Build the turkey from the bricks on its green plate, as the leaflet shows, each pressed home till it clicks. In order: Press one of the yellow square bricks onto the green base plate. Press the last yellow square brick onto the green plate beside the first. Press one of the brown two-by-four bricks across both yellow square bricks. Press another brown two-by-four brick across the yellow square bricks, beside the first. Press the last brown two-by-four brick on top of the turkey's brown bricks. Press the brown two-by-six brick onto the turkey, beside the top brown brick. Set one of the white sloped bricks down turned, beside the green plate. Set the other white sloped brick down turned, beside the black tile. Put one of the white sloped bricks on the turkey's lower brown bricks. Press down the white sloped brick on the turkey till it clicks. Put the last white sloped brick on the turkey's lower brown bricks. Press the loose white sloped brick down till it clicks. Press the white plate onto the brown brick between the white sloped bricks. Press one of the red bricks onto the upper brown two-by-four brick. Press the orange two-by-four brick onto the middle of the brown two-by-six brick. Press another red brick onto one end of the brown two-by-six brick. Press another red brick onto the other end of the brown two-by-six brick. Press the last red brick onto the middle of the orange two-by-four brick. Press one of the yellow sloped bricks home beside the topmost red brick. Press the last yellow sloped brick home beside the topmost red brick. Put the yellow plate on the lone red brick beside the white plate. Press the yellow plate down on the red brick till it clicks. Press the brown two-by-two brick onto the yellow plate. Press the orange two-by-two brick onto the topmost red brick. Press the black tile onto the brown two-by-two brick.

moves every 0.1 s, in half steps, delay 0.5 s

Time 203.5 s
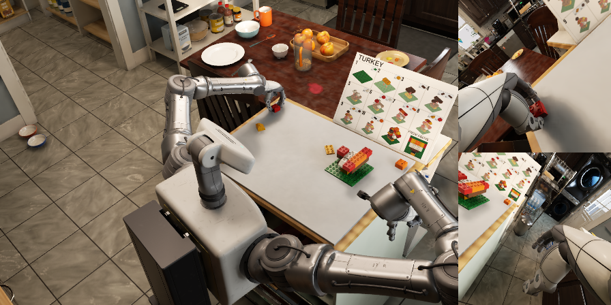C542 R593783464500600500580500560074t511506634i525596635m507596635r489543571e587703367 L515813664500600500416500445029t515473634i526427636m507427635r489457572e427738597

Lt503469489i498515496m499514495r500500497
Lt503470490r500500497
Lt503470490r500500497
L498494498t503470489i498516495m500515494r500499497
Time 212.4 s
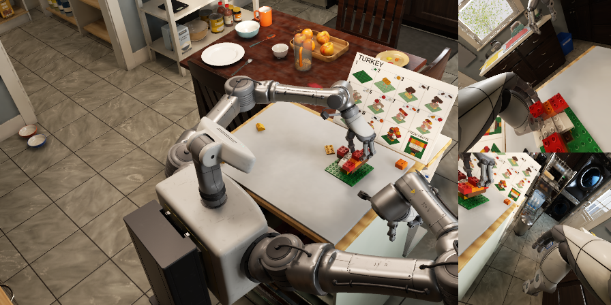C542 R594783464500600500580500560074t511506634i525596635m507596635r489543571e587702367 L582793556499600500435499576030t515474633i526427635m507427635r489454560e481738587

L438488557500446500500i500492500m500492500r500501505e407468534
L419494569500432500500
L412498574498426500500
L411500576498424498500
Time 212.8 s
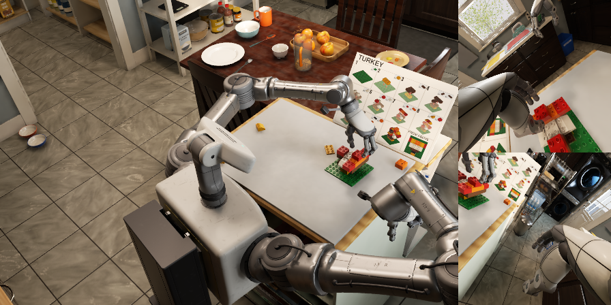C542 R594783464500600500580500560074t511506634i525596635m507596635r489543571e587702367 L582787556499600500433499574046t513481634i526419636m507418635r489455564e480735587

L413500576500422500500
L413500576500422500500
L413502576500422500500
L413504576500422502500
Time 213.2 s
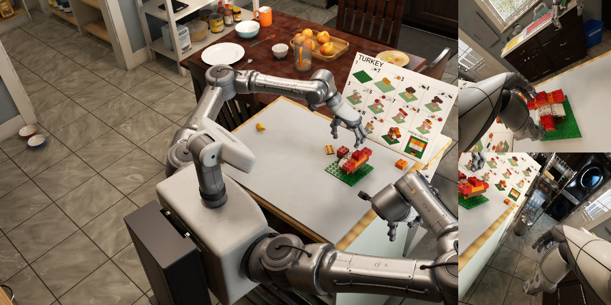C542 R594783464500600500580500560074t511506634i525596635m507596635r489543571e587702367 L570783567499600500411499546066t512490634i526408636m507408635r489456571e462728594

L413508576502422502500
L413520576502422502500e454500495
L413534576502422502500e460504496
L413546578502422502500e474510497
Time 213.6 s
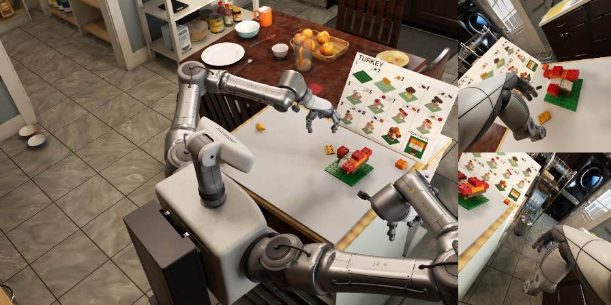C542 R594783464500600500580500560074t511506634i525596635m507596635r489543571e587702367 L551783584500600499401500490067t512491634i526407636m507407635r489456571e438726597

L413556578502422502500
L413560578502422502500
L413558578502422502500
L416548573502424502500
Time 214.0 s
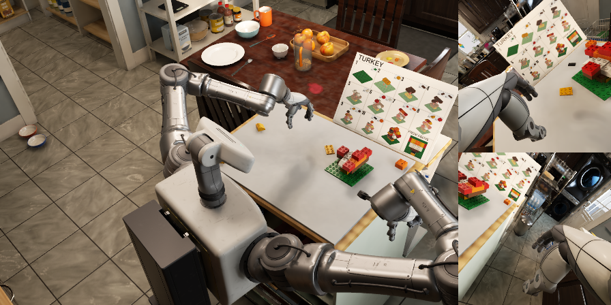C542 R593783464500600500580500560074t511506634i525596635m507596635r489543571e587702367 L533785600500600499423500437067t512491634i526407636m507407635r489456571e423725596

L423538566502430502500
L441524551502446502500
L463514529502468502500
L483504513502484502500
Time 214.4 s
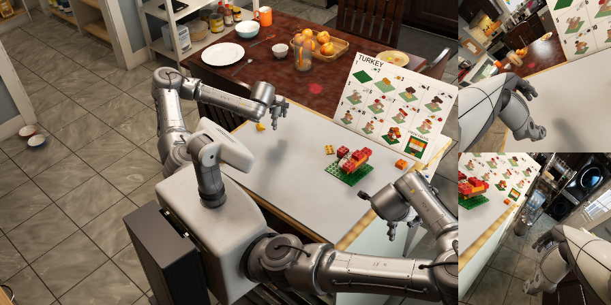C542 R594783464500600500580500560074t511506634i525596635m507596635r489543571e587702367 L514797617501600499470500405067t512491634i526407636m507407635r489456571e417728595

L495500503500494502500
hold
hold
hold
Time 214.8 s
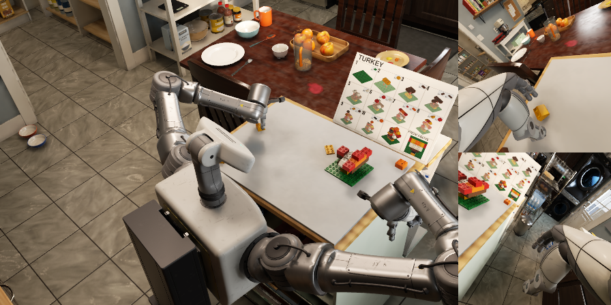C542 R593783464500600500580500560074t511506634i525596635m507596635r489543571e587702367 L498805632501600500519500402067t512491634i526407636m507407635r489456571e415732595

hold
hold
hold
hold
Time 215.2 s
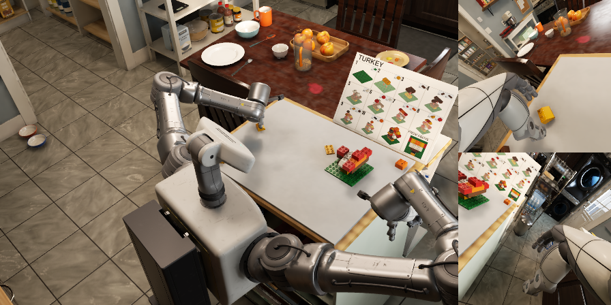C542 R594783464500600500580500560074t511506634i525596635m507596635r489543571e587702367 L496806634500600500526500403067t512491634i526407636m507407635r489456571e416732595

hold
L501498496
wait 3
L500512498t501495500i500503500m500503500e512502502
L502524498500498500500t501491500i500507500m500507500
L500530498t502489500i500510500m500510500
L498530498t502489501i500510500m500511500
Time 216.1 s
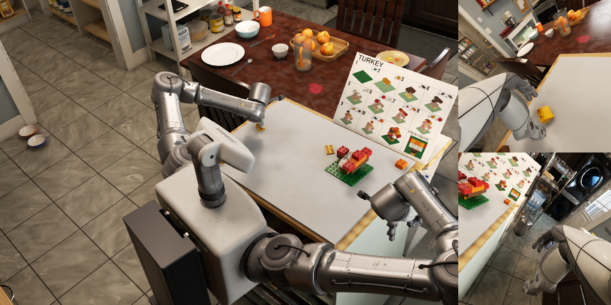C542 R594783464500600500580500560074t511506634i525596635m507596635r489543571e587702367 L496806633500600500526500403067t512491634i526407636m507407635r489456571e416733595

L498524498t501491501i500510500m500511500
L498514498t501491500i500511500m500511500
L498506498t502491500i500511500m500511500
Lt500497499i499502499m500501499
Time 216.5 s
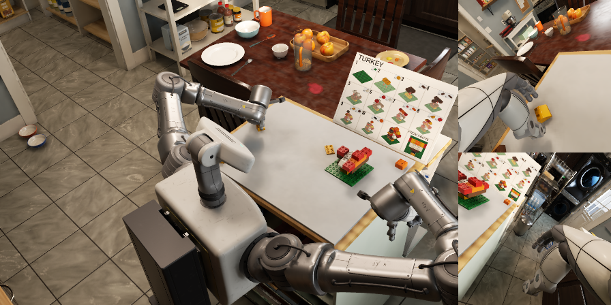C542 R594783464500600500580500560074t511506634i525596635m507596635r489543571e587702367 L497809634500600500527500404056t513484634i526412636m507412635r489456571e418733595

Lt501488497i499505498m500504498r500500498
Lt502476492i498510497m499509496r500500497
Lt503471490i498515496m499514495r500500497
Lt502473490r500500497
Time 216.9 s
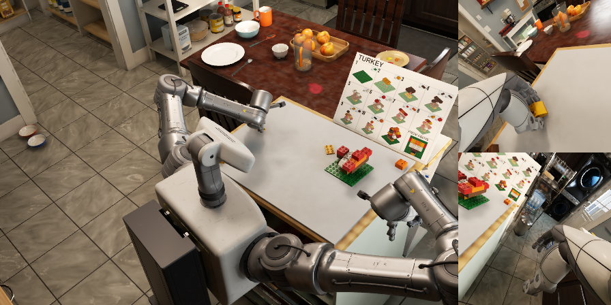C542 R593783464500600500580500560074t511506634i525596635m507596635r489543571e587702367 L497814633500600500527500404031t515473634i526426636m507426635r489456571e418736596

Lt502472490i498516495m499515494r500500497
Lt502472490m500514495r500500497
Lt502472490r500499497
Lt502472490r500499497
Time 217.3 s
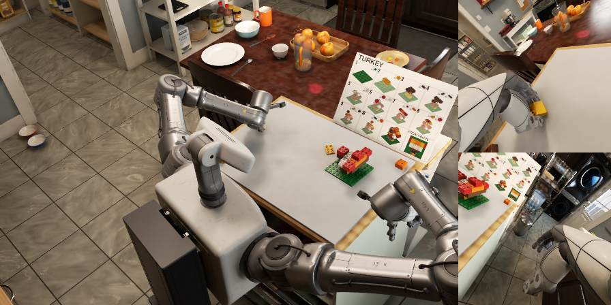C542 R594783464500600500580500560074t511506634i525596635m507596635r489543571e587702367 L497814633500600500527500404027t515470634i526427635m507427635r489456569e418736596

L498494498t502472490r500499497
L501482496500502500500t502472490r500499497
L508466489500508500500t502472490
L524440472500524500500t502472490r500499499
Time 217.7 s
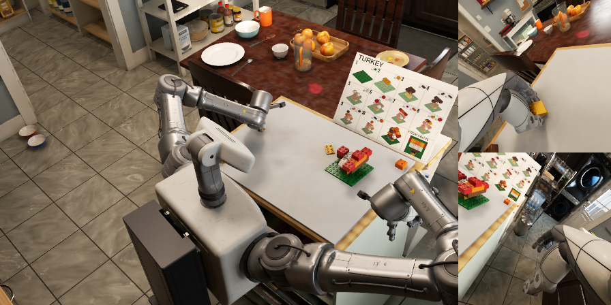C542 R594783464500600500580500560074t511506634i525596635m507596635r489543571e587702367 L497814633500600500527500404026t515470634i525427635m507428635r489456565e418736596

L542418453500542500500t502472490
L558408434500560500500t502472490i499515496
L569408422498572500500t502472490e495462495
L575416419498576500500t501472490e505464497
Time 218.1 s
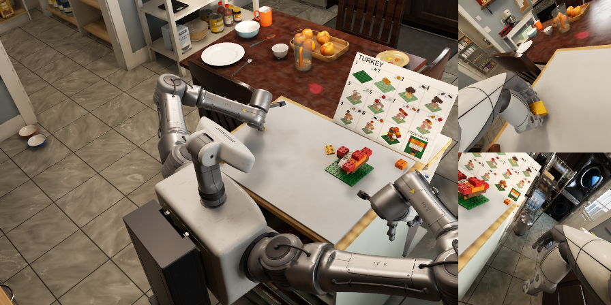C542 R594783464500600500580500560074t511506634i525596635m507596635r489543571e587702367 L497813633500600500526500404026t515470634i525427635m507428635r489455561e418735596

L576430417498576500500t501472490e515474499
L578458416498578500500t501472490e522488502
L578484418498578498500t501471490
L576496417496578497500t501471490
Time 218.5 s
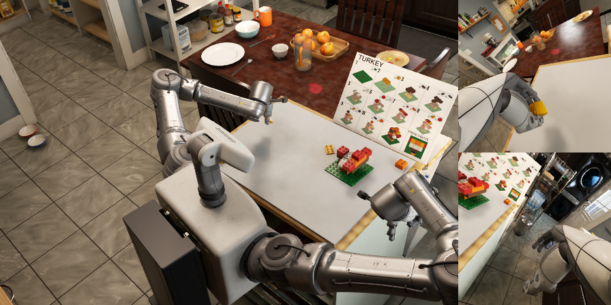C542 R593783464500600500580500560074t511506634i525596635m507596635r489543571e587702367 L507795622500600500490500400026t515470634i526428635m508428635r489454560e416729595

L576498417496578497500t501471490
L576498417498578498500t501471490
L578498416498578498500t501472490
L578498416496578497500t501472490e575502505
